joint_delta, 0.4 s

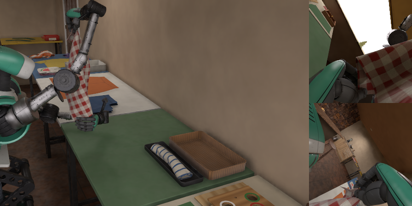R joints 132 12 -31 46 129 -101 -51, 419 -21 593, 5 63 -77, -56 66 51, 0, tips 15 39 125, 24 50 126, 4 50 125, -13 47 122, -28 49 110. L joints 66 9 -52 64 145 -98 15, 408 -65 157, -97 -6 24, -6 100 -1, 7, tips 15 -35 125, 21 -57 126, 4 -56 126, -12 -58 122, -28 -59 109. Torso joints 151. Base. Camera 68 -1526 768, 44 83 -33, 89 -46 3

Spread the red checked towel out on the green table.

Rt503527488i496484493m501493496r500501500l500500500 L500500500500500500500493t500490500i500510499m500510500r500509500l500508500 B500500500
